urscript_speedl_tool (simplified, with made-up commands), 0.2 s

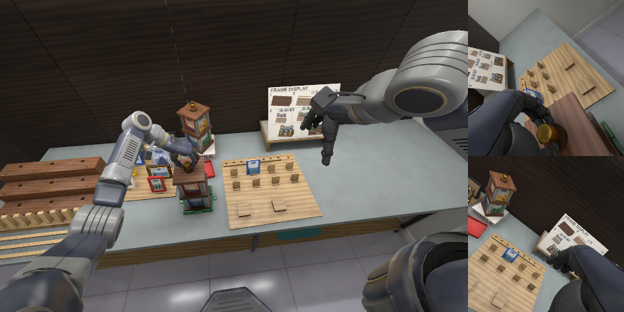R 193 303 313, 0 100 0, -12 0 99, 96, tips 15 -12 123, 21 106 124, 4 106 125, -13 107 122, -28 104 102. L -192 571 455, -1 100 0, -99 -1 -17, 25, tips 16 -30 123, 24 -69 125, 6 -72 125, -10 -41 58, -21 -41 52. Base. Head -7 48. Camera 870, 0 75 66, 100 0 0

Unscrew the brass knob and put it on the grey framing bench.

right: speedl(in_tool([-0.002, -0.001, 0.000, 0.00, 0.00, 0.00]), a=5)
right: rq_move(0)
right: set_thumb([0.000, 0.000, 0.000])
right: set_index([0.000, 0.000, 0.000])
right: set_middle([0.000, 0.000, 0.000])
right: set_ring([0.000, 0.000, 0.000])
right: set_little([0.000, 0.000, 0.000])
left: speedl(in_tool([-0.003, 0.002, 0.004, -0.02, -0.01, 1.60]), a=5)
left: rq_move(236)
left: set_thumb([0.013, -0.134, -0.047])
left: set_index([-0.004, 0.059, -0.015])
left: set_middle([-0.005, 0.067, -0.024])
left: set_ring([0.000, -0.002, -0.022])
left: set_little([0.000, -0.001, -0.018])
set_base([0.000, 0.000, 0.00])
set_head([0.00, 0.00])
